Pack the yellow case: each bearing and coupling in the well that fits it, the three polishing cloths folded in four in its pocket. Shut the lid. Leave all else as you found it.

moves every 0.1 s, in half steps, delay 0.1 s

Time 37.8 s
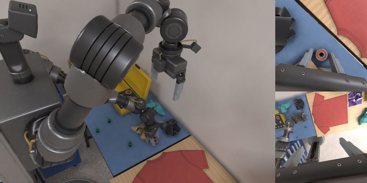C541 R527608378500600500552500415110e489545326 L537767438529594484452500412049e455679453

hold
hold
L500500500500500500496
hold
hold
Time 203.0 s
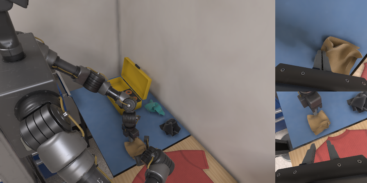C541 R516736392490585552594491533034e504671298 L498766439505600500566497425001e446668465

L501476496
L502482499e506490510
L502486499e507490506
hold
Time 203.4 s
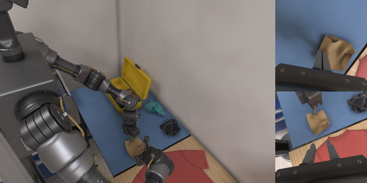C541 R515736392490585552594491533034e504671298 L499760438505600500566497425001e447666467

hold
L498500499
hold
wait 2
L501512498
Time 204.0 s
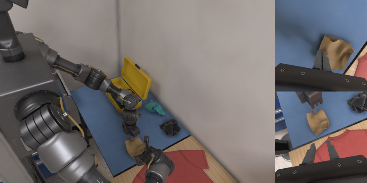C541 R516736392490585552594491533034e504671298 L499760438505600500566497425001e447666467

L501522498
L501526498
L501520498501500498510
L501512498501500498509
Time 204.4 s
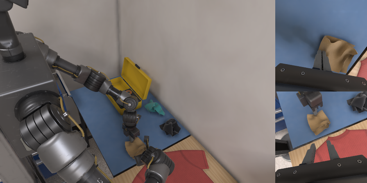C541 R516736392490585552594491533034e504671298 L499764438505600500566497425001e447667465

hold
hold
L500500500500500500510
hold
hold
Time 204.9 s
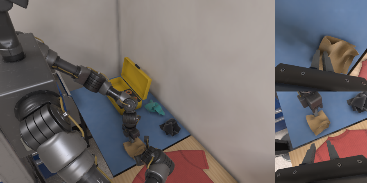C541 R516736392490585552594491533034e504671298 L499765438505600501566497425010e447667464

hold
L499498502498500499516
L497488503496500499500
L494476507494500498517
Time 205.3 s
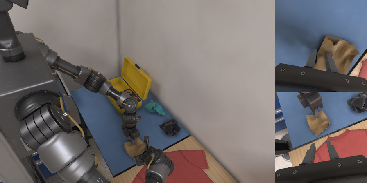C541 R516736392490585552594491533034e504671298 L499765437505600500566497425034e447667464

L493470509492500500500
L493472509490500499510
L495476505
L495482505494500498500
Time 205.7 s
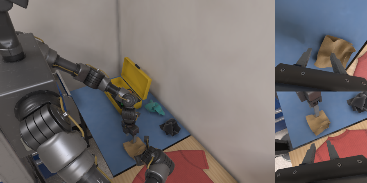C541 R516736392490585552594491533034e504671298 L498759439506600494566491425060e444667473

L499488502
L499496502
hold
hold
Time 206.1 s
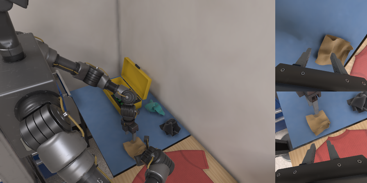C541 R515736392490585552594491533034e504671298 L497757439507599492566490425060e443667475

hold
L503512497501508502500
L506522493503516503500
L508530492503518503500
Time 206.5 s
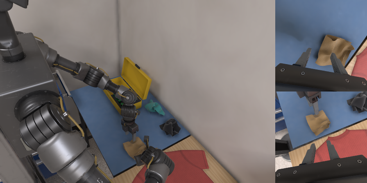C541 R515736392490585552594491533034e504671298 L498759439506600493563491423060e444667474

L508534494503516503500
L505534497
L501530498
L498524499
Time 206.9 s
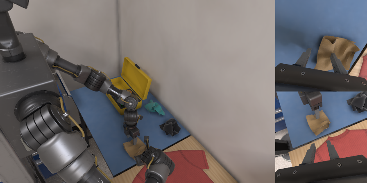C541 R516736392490585552594491533034e504671298 L499765438503600494556493418060e447666465

L499518502501500498500
L500510500
hold
hold
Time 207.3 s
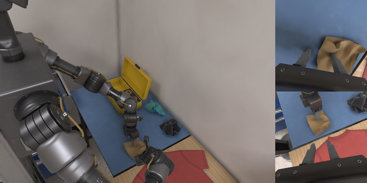C541 R515736392490585552594491533034e504671298 L499768438504600494556493418060e447667462

hold
L501504498500500500494
L503506497498500499490
L504504495
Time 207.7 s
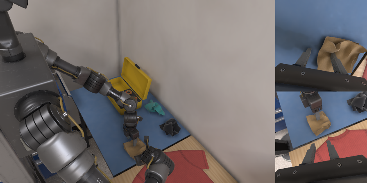C541 R515736392490585552594491533034e504671298 L499768438503600495556494418055e447667462

L505504491498500499490
L505504491498500499500
L502504492499500498495
L504504493497500497500
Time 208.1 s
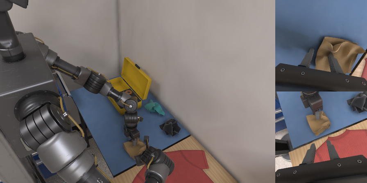C541 R515736392490585552594491533034e504671298 L500768437504600494556492418040e448667461

L502504494496500499495
L502504492496500499500
L502504492497500497495
L505504491
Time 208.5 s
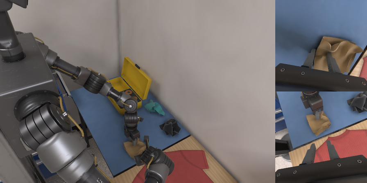C541 R515736392490585552594491533034e504671298 L501768436505600492556490418030e447667461

L504504493497500497500
L504504493496500499497
L504504493496500499500
hold
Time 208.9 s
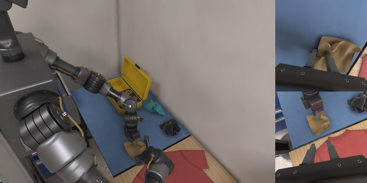C541 R515736392490585552594491533034e504671298 L501768436506599491556489418028e447667461

hold
hold
L502504494497500497497
L504504493495500496490
L504504493493500496500
